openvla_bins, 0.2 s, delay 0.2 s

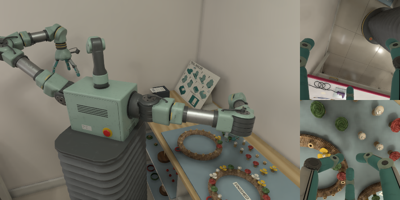R 443 212 1181, 0 88 48, 31 45 -84, 28, tips 0 -22 147, 19 11 146, -19 11 146. L -504 -164 1279, 1 88 47, 94 15 -30, 142, tips 0 82 147, 71 -41 147, -71 -41 147. Base. Camera 1657, -1 -88 -48

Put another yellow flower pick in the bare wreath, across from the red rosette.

151 139 108 128 128 128 51 128 128 128 128 128 128 128 128 128 128 128 128 128 128 128 255 128 128 128 128 128 128 128 128 128 128 128 128
